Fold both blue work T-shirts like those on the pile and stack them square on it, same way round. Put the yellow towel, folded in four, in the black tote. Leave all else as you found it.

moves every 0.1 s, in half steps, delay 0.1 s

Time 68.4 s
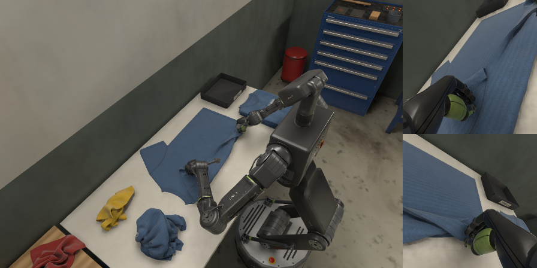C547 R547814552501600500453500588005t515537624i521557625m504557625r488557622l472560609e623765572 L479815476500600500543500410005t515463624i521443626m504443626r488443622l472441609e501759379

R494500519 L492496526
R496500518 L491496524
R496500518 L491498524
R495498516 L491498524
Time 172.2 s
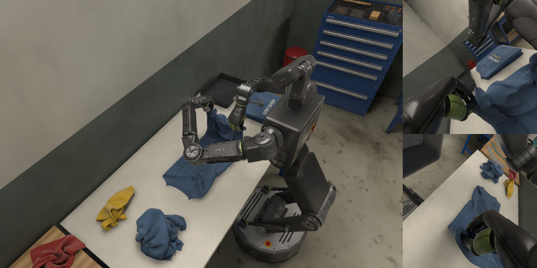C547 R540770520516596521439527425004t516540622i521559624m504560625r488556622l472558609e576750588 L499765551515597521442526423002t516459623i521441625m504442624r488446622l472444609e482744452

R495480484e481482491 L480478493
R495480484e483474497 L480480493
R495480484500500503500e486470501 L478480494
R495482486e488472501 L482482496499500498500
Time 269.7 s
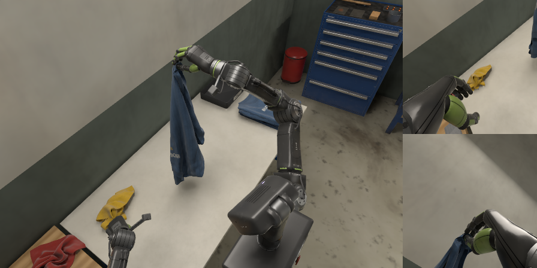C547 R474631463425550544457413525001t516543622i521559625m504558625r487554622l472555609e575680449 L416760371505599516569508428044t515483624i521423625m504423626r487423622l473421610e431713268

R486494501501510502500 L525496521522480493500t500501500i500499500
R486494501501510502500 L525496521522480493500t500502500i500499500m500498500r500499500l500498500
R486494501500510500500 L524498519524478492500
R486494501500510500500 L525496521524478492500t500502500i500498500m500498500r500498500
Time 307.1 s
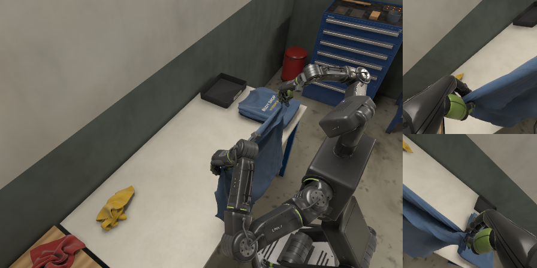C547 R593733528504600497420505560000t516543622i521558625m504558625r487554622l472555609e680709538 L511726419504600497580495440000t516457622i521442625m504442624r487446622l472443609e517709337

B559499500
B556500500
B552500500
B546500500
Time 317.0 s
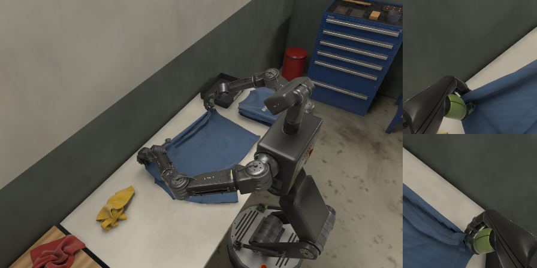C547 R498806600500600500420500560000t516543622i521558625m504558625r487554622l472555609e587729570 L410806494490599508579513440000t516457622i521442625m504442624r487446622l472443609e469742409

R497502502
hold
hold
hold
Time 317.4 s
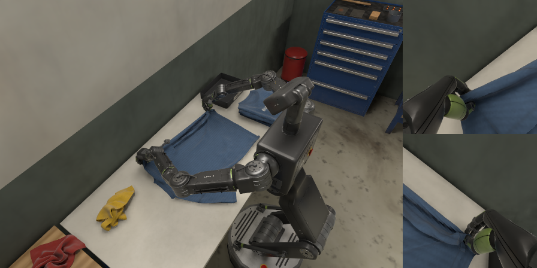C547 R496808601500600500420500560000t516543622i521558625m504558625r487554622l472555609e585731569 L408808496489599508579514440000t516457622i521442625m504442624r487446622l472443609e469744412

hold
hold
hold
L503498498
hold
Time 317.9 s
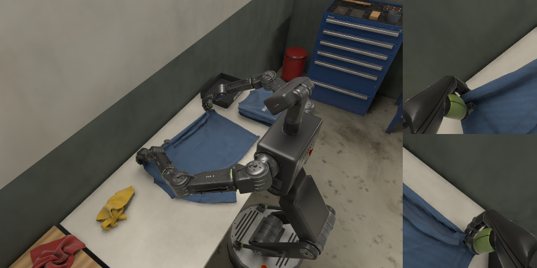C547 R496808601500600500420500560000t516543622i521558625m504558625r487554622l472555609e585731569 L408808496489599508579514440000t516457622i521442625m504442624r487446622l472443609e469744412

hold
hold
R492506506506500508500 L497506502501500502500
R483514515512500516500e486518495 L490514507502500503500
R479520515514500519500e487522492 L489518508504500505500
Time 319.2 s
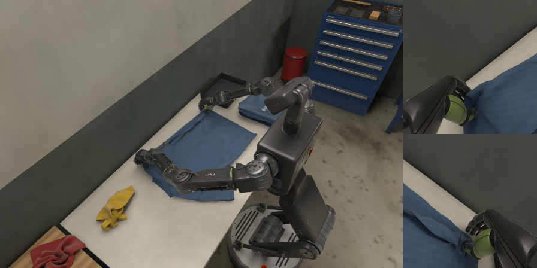C547 R489814607481597514422476558026t515526624i521567625m504567625r487567622l472569609e583740567 L404813499486598510579517441025t515473624i521433625m504433625r488433622l472431609e471747418

R502488499501502502500r500504500 L503490498i500498500
R504470495 L506468498501500502500r500499500
R505448494502500503500 L509446498502500503500
R506434495 L509436498504498505500e489470478
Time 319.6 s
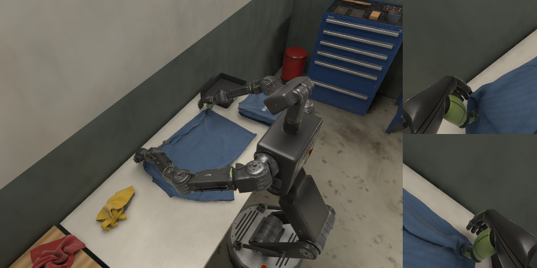C547 R489810607480597515423475558035t515522624i521572625m504572625r487572622l472574609e585738567 L404809499485598511579518441031t515476624i521430625m504431625r488430622l472428609e471746417

R508436494502500503500i500501500m500501500r500501500l500501500 L514440499t500502500i500498500m500498500r500498500l500498500
R508456491502500503500 L534454505504500505500
R508474491502500503500t500499500i500502500m500502500r500501500l500502500 L553470511505502506500t500503500i500497500m500497500r500497500l500497500
R507484490r500501500 L564480512506500508500
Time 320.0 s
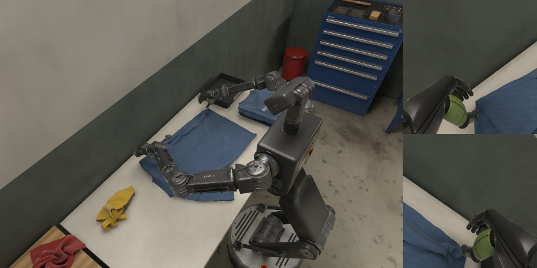C547 R490799606477596517423472558036t515521624i521572625m504572625r487573622l472575609e590733570 L409798500481597514578523442034t515478624i521429625m504429625r487428622l472426609e469741411

R507484490501500502500t500498500m500502500r500502500l500502500e507488502 L564478512508500507500t500503500i500497500m500497500r500497500l500497500
R509482488r500501500 L564478512506500505500
R509482488501500502500t501498500i500501500r500502500 L564480512505500506500t500503501i500497500m500497500r500497500l500497500
R510484490501500502500r500501500l500501500 L564480512505500506500
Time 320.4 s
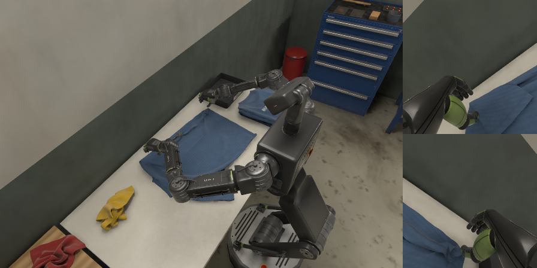C547 R491796604476596518424470557039t514520624i521574625m504574625r487575622l472577609e593731571 L423794503476595518577530443040t515480624i521426625m504426625r487425622l472423609e469743406

R508486491501500502500 L558480512505500506500
R505490494t500499500 L538486507t500501500
hold
hold
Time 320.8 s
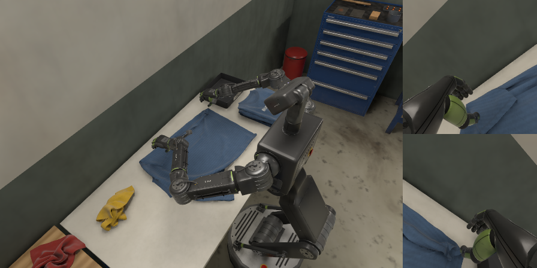C547 R493794603475595518424469557041t515519624i521575625m504575625r487576622l472577609e595730572 L432791505472594520575534444043t515482625i521424625m504424625r487423622l472422609e469744405

hold
hold
L502498499
R502496496
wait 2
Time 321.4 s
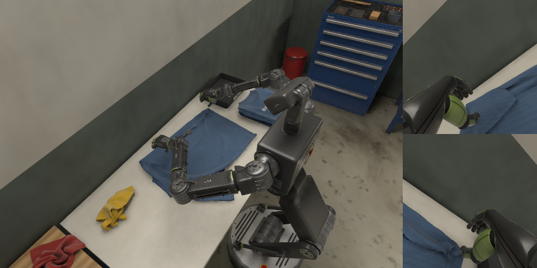C547 R492794602475595518424469557041t515518624i521575625m504575625r487576622l472577609e595730572 L432791506473594520576534444044t515483625i521424625m504424625r487423622l472422609e469744405

R502496499
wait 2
R499510478506500508500i500501500m500501500 L512514509503494508500e505514516
R493524458512500516500r500501500l500501500 L520530520508486514500e512534533
R490530450513500518500 L526536528510482517500e518546544
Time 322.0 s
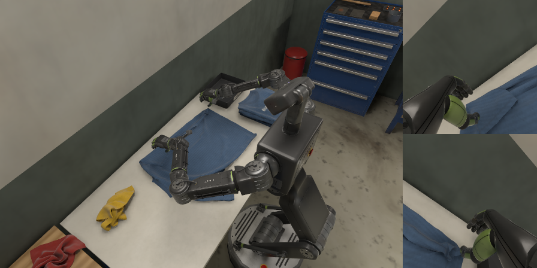C547 R492794601473594520425467557041t515518624i521575625m504575625r487576622l472578609e596732572 L432792506471593521576536445044t515483625i521424625m504424625r487423622l472422609e470745406

R492528452513500518500t500499500i500501500m500501500 L526534528510480517500e522548546
R490528450514500519500 L526536528510482517500e525548551
R491528454513500518500 L522536523509484516500e528544549
R490530470508500511500 L512536516507490510500e523532535
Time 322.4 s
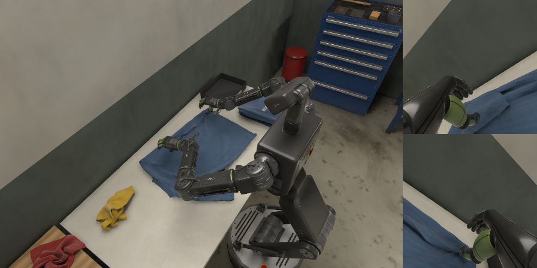C547 R490801591461588529430452553043t515518624i521576625m504576625r487576622l472578609e598744570 L437800513456587522577549459044t515483625i521424625m504424625r487423622l472422609e474755415

R490534487 L500536507
R490536497 L496536501
R492532496 L497534500
R498520497 L498520501500500500500
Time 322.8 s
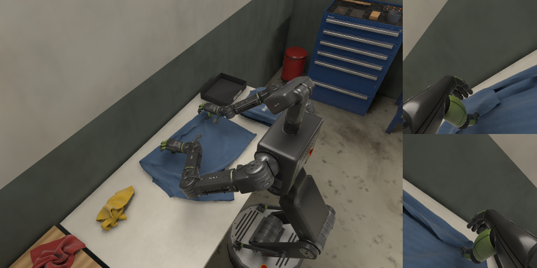C547 R487808588457585532433447551043t515518624i521576625m504576625r487576622l472578609e595751567 L438808515452585523577553464044t515483625i521424625m504424625r487423622l472422609e478761420

hold
hold
hold
hold
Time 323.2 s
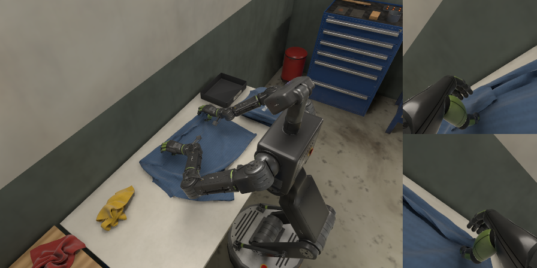C547 R487811588457585532433447551043t515518624i521576625m504576625r487576622l472578609e595753566 L437811516452585523577553464044t515483625i521424625m504424625r487423622l472422609e479762421

R499498498 L503500508
R497500500 L507502520
R497502500 L511502524
R497504500 L509502523
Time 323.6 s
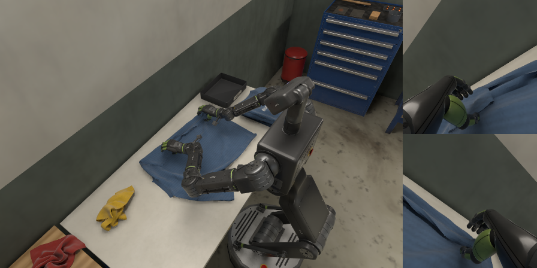C547 R487811588457585532432447551043t515518624i521576625m504576625r487576622l472578609e594753565 L438812519452585523577553464044t515483625i521424625m504424625r487423622l472422609e479763423

R497504500 L509502523
R496502498 L505504521500498500500
R493502500 L497504517
R491502504 L490502510
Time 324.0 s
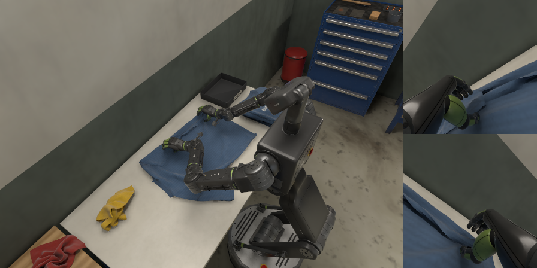C547 R486813588457585532432447551043t515518624i521576625m504576625r487576622l472578609e593754565 L439813524452585522577553464044t515483625i521424625m504424625r487423622l472422609e482764429

R489500508 L485500506e500492513
R487496510 L485498506
R484496509 L485496506
R484496509 L485496506
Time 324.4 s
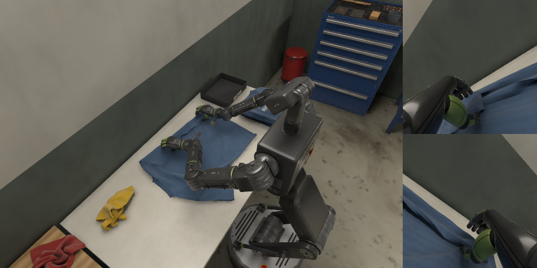C547 R483813590457585532432447551044t515517624i521576625m504576625r487576622l472578609e591755564 L436813526452585522577553464044t515483625i521424625m504424625r487423622l472422609e482763432

R484496509 L484498505
R487496510 L486498505
R492498506
hold
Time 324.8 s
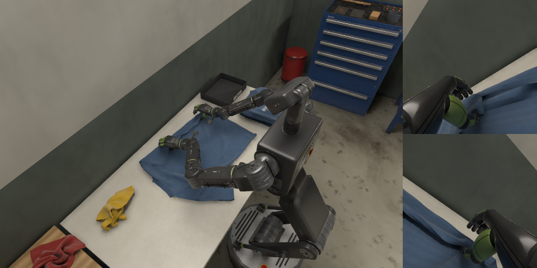C547 R480813593457585532432447551044t515517624i521576625m504576625r487576622l472578609e587755563 L433813528452585522577553464044t515483625i521424625m504424625r487423622l472422609e483762434

hold
R502496496 L500498497
hold
Rt500504500i500496500m500496500r500496500l500496500 Lt500495500i500504500m500504500r500504500l500504500
R502500496i500499500m500499500r500495500l500495500 L503500498i500503500m500501500r500506500l500506500
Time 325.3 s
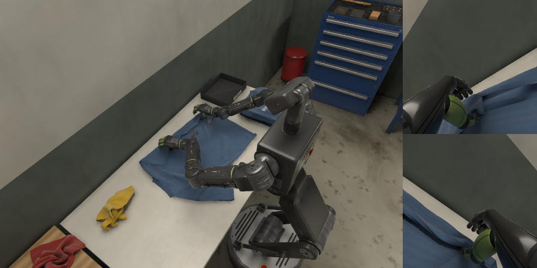C547 R479813593457585532433447551044t515517624i521576625m504576625r487576622l472578609e587755563 L433813528452585522577553465044t515483625i521424625m504424625r487423622l472422609e483762434

R504502495t500504500i500496500m500496500 L506502495t500495500i500505500m500504500r500505500l501504500
R504504495499498498500t500504500i500496500m500496500r500495500l500495500 L506502495500502500500t500495500i500505500m500505500r500505500l501505500
R505504496t500510500i500490500m500490500r500495500l500495500 L506502495t500495500i500505500m500511500r500505500l500505500
R505502496t500503500i500499500m501500500r500497500l500497500 L506504495t500495500i500505500m500505500r500505500l500505500
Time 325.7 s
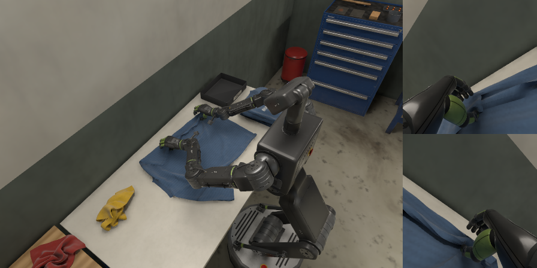C547 R480814592458585531432447551035t515522624i521572625m504572625r487571622l472573609e587755563 L433814527452585522577553464034t515478625i521429626m504428625r487429622l473427609e483763434

R505502494t500508499i500497500m500499500r500496500l501496500 Lt500490500i500511500m500509500r500505500l500510500
R505500494t500504500i500496500m500495500r500495500l501495500 L504502495t500495500i500506500m500505500r500505500l500505500
R505500496t500509500i500489500m500489500r500489500l500490500e496496501 L505502494t500495500i500506500m500505500r500505500l500505500
R503500498t500507500i500489500m500488500r500495500l500495500 L505502496t500495500i500505500m500505500r500506500l500505500
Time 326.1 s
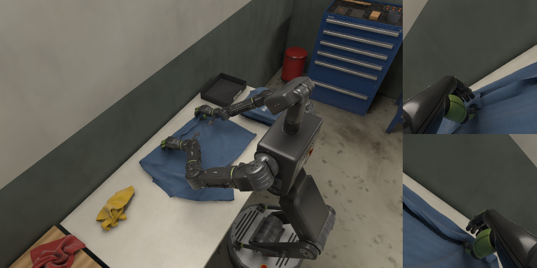C547 R481815592458585531432448551023t515530624i521567625m504568625r487566622l473567609e588756563 L434815527452585522577553464016t515469625i521439626m504438625r487436622l472436609e483763433

R502498496t500503500i500499500m500500499r500496500l500496500 L503500498t500495500i500506500m500505500r500506500
Rt500502500i500496500m500496500r500495500l500495500 L503500498t500495500i500507500m500505500r500506500l500506500
R503498498t500503500i500495500m500495500 Lt500494500i500507500m500506500r500506500l500506500
Ri500495500m500496500r500494500l500494500 L502498496t500494500i500507500m500505500r500506500l500506500
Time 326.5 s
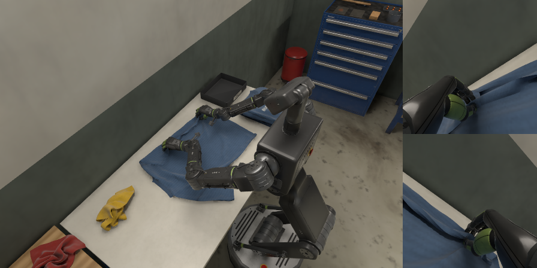C547 R481815591458585531432447551010t515535624i521560625m504561625r487559622l472560609e588755563 L435816527452585522577553464005t515464625i521444626m504444626r487443622l472442609e483764433

Rt500504500i500494500m500495500r500494500l500494500 Lt500494499i500508498m500506499r500506500l500506500
Rt500504500i500494500m500495500r500494500l500494500 Lt500492499m500506499r500506500l501506500
Rt500505500i500494499r500494500l501494500 Lt500493499i499503499m500502499r500505500
Rt500506500i500493498m500495500 Lt501489497i499506498m501502499
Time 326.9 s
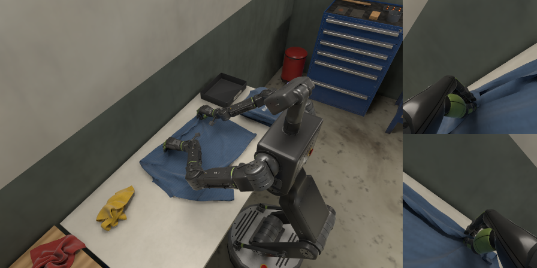C547 R481816592458585531432448551001t515538625i521554626m504554626r487551622l472553610e588755563 L435816526452585522577553464000t515462626i522448626m504449626r487450622l472449610e483764433

Rt500505499m500494499 Lt502482494i498510497m501504498
Rt501511497i499494498m500497499 Lt502479491i499513495m501506497
Rt501518494i498490496m500496497 Lt502479492
R500496497t502523492i498488495m501495497 L502496499
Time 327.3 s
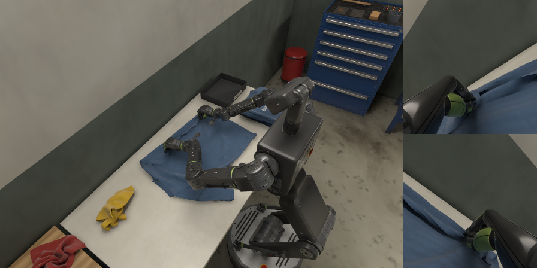C547 R481816591458585531432448551000t515536626i522550626m504550626r487547622l473549610e588755563 L435816526452585522577553464000t515460626i521448626m504449626r487453622l473452609e483764433

R502486496 L503486498
R504476495 L505474496i497512495
R505470494501502502500 L502470493
R504470495 L502470493
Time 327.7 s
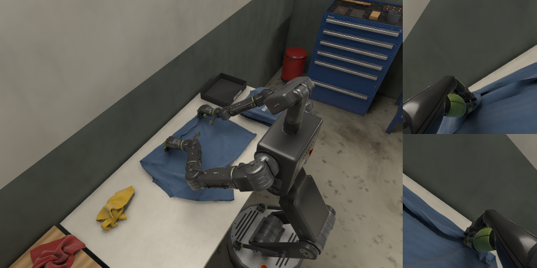C547 R482813591458585531432448551000t515538626i522551626m504551626r487547622l473549610e589754564 L436814526452585523577553464000t515460625i523448626m504449626r487453622l473452609e483763432

R505470496 L502470496500500497500e489484498
R505472496 L503472498i498513495e490484500
R503482498 L502482496e494490502
R502492499502500499500 L502492496
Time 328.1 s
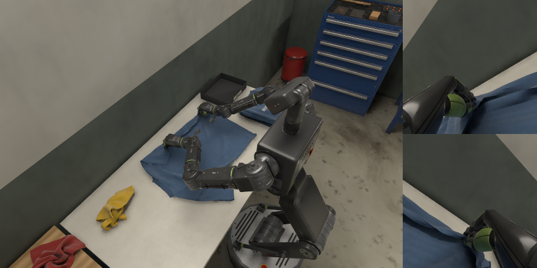C547 R482808590457585532433447551000t515538626i522551626m504551626r487547622l473549610e591751565 L436808526453585523577552464000t515460625i522447626m504449626r487453622l473452609e480760431

hold
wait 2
R500496497
hold
R499494498
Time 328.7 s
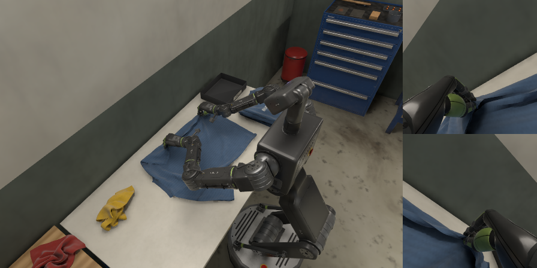C547 R482807591458585532432447551000t515538626i522551626m504551626r487547622l473549610e591751566 L436807526453585522577552464000t515460625i522447626m504449626r487453622l473452609e480760430

hold
hold
R500498497
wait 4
R502490499496500495500 L501482502499498496500
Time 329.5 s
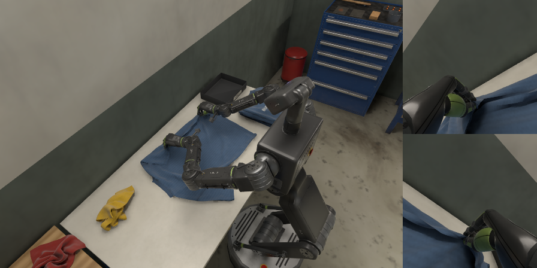C547 R482807591458585532432447551000t515538626i522551626m504551626r487547622l473549610e591751566 L436807526453585522577552464000t515460625i522447626m504449626r487453622l473452609e480760430

R503484500493500490500 L501468504496496491500
R503480500490500487500 L502460506493496488500
R503480500490500487500 L504462505492498486500
R503478500490500487500 L502460506494498485500
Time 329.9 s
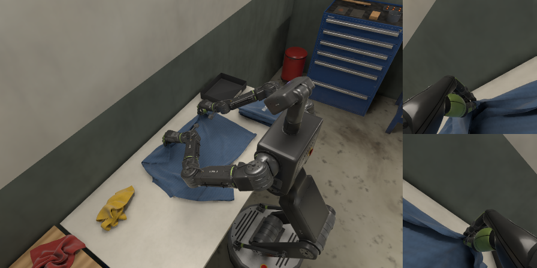C547 R483804591464589527429455554000t515538626i522551626m504551626r487547622l473549610e590747567 L437801527459589518582545464000t515460625i522447626m504449626r487453622l473452609e479757432

R504480499490500487500 L501462504495496486500
R505482496492500489500 L506464501494496489500
R508482494493500490500e494470505 L510466497494496489500
R511484494494500492500e494470505 L510468497497496490500
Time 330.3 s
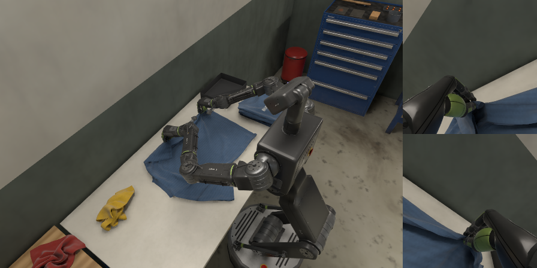C547 R484801591472594521425465556000t515538626i522551626m504550626r487547622l473549610e588740568 L438794528467593514586536464000t515460625i522447626m504449626r487453622l473452609e478752434

R511484494494500492500e495476504 L510468497497498490500
R510484493493500490500 L510468497496498491500
R510484493494500492500 L512470496496496491500e497478510
R513494490499500498500 L519486489499496498500
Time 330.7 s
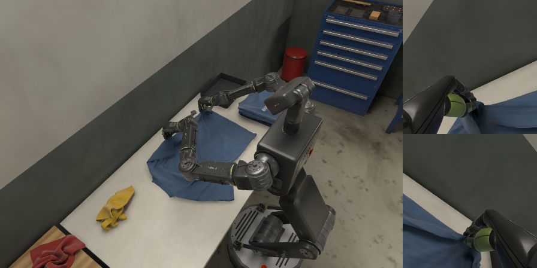C547 R486798590478596517423472558000t515538626i522551626m504550626r487547622l473549610e588734569 L440788528474596510589528465000t515460625i522447626m504449626r487453622l473452609e477749436

R519504486504500505500 L526502481502496506500
R520506483506500508500 L529512479503496510500
R518504484507500510500 L529512481504494512500
R519508486507500510500 L529512481504494512500
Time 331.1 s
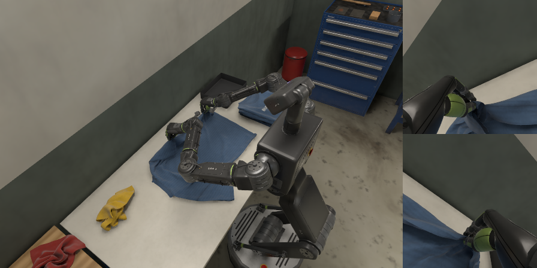C547 R489799587474595519424468557000t515538626i522551626m504550626r487547622l473549610e592735570 L445788525469595511589533468000t515460625i522447626m504449626r487453622l473452609e476749434

R518508484507500510500 L530514480504496512500
R518506484507500510500 L527512480506496511500
R518506484507500510500 L527514480504496509500
R517508485506500508500 L526516481502496509500e504512499
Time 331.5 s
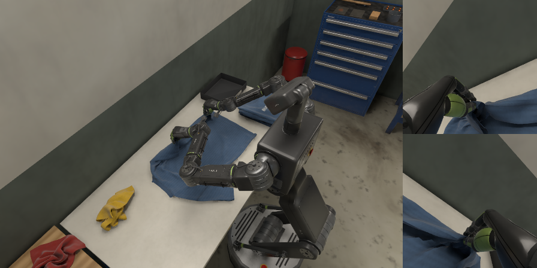C547 R493801585468592524427460555000t515538626i522551626m504550626r487547622l473549610e598740571 L451791521461591513587541473000t515460625i522447626m504449626r487453622l473452609e477754432

R515510487505500506500 L524520482500496507500e506512501
R515510487504500505500 L523520483502496506500e508514501
R515510487504500505500 L524522485502496506500
R515510487505500506500 L523522483502496506500
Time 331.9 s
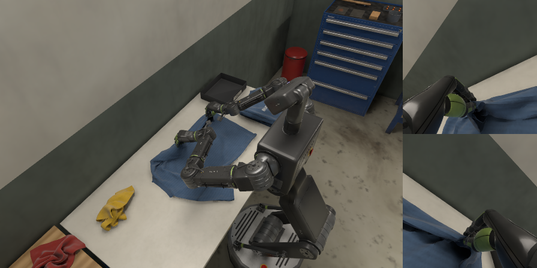C547 R496803582464589527429455554000t515538626i522551626m504550626r487547622l473549610e601744570 L456796518456589512585546476000t515460625i522447626m504449626r487453622l473452609e478757431

R515512487505500506500 L523522483502496506500
R515510487504500505500 L523522483502496506500
R514510485504500505500 L523522483502496506500
R515510487505500504500e506510498 L523522483502496506500
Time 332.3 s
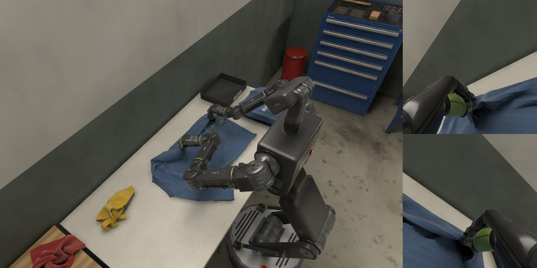C547 R499806580460587530431450552000t515538626i522551626m504551626r487547622l473549610e604747569 L461801515451586512584550479000t515460625i522447626m504449626r487453622l473452609e481761431

R513510488504500505500e506508498 L521520485502496506500
R508504491502500503500 L512512489
R504500495
L500498497
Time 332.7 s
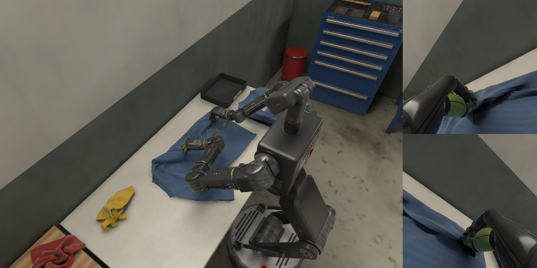C547 R501808579458585532432447551000t515538626i522551626m504551626r487547622l473549610e606749569 L464805512448585512583553481000t515460625i522447626m504449626r487453622l473452609e483765430

hold
hold
hold
L493486498499502498500
L484474499498502497500
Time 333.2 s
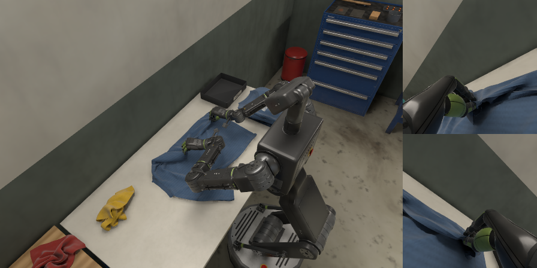C547 R501808579458585532432447551000t515538626i522551626m504551626r487547622l473549610e606749569 L464804512448585512583553481000t515460625i522447626m504449626r487453622l473452609e483765430

L480468497499502496500
L480468497499502496500e482476493
L480466497499502496500
L482468499499502496500
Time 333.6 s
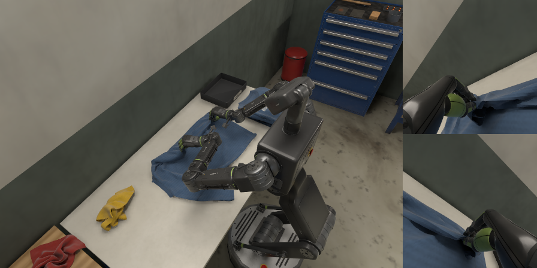C547 R501808578458585532432447551000t515538626i522551626m504551626r487547622l473549610e606749569 L460798513451586512584550479000t515460625i522447626m504449626r487453622l473452609e480761429

L483468497499502496500
L482468499499504496500
L476470498498504494500
L469472498497504492500
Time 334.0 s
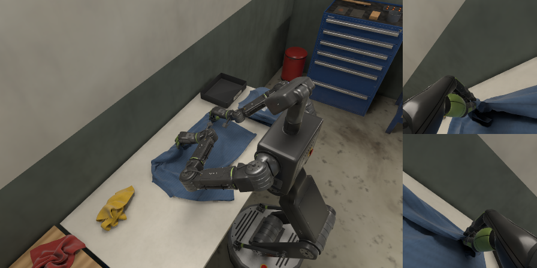C547 R501808579458585532432447551000t515538626i522551626m504551626r487547622l473549610e606749569 L456792513455588512585547477000t515460625i522447626m504449626r487453622l473452609e477757427

L467472499497504490500
L467472499498504491500
L469472498498504491500
L470472500498506491500e487472492
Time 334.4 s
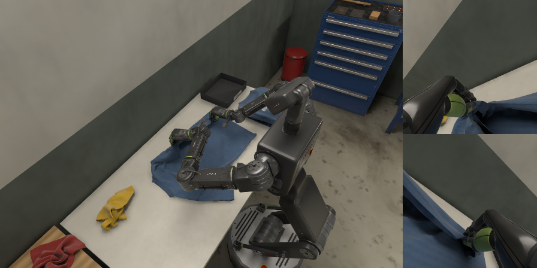C547 R501808579458585532432447551000t515538626i522551626m504551626r487547622l473549610e606749569 L449787513461591511587541473000t515460625i522447626m504449626r487453622l473452609e475752425

L469472498497506492500
L470474497497504492500
L482484499
hold
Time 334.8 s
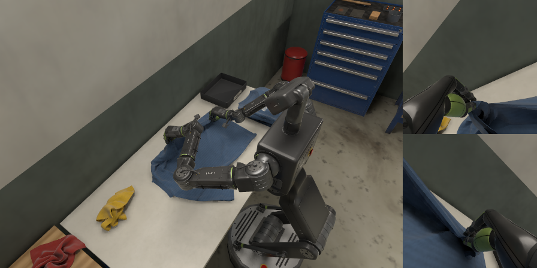C547 R501808578458585532432447551000t515538626i522551626m504551626r487547622l473549610e606749569 L443782513467594511589534469000t515460625i522447626m504449626r487453622l473452609e472747423

hold
hold
hold
L500496497
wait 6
R502498496 L502510496500502500500
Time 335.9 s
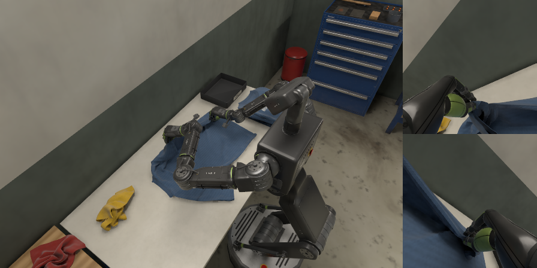C547 R501808578458585532432447551000t515538626i522551626m504551626r487547622l473549610e606749569 L442781513467594511589535469000t515460625i522447626m504449626r487453622l473452609e472747423

R505500496 L502522496
R505502496 L502526496500502500500
L502524496
R504500495501500502500 L502526496502502499500
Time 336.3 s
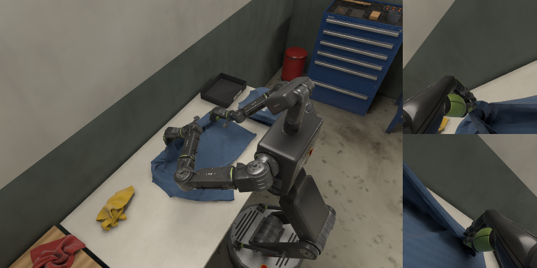C547 R502808578458585532432447551000t515538626i522551626m504551626r487547622l473549610e607749569 L443785513467594511588534468000t515460625i522447626m504449626r487453622l473452609e472749422

R505500496 L502526496
R505500496 L502526496500502500500
R505500496 L502524499500504500500
R505502494 L498522507500504500500
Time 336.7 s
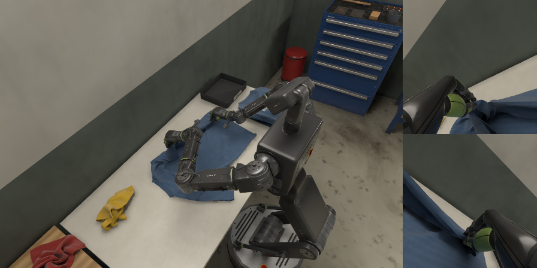C547 R502809578457585532433447551000t515538626i522551626m504551626r487547622l473549610e607750569 L443791513468594512588534467000t515460625i522447626m504449626r487453622l473452609e473752421

R505502496 L494520512500504500500
R505502496 L495520516500504500500e505500516
R505502496 L494518519500504500500
R505502496 L493518518500504500500
